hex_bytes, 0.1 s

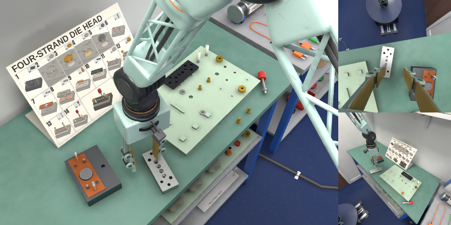R -68 946 565, -2 100 1, -88 -1 -48, 66. Camera 1041, 0 79 61, 100 0 0

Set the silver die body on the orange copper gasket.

83777D84D8027FF8129EC
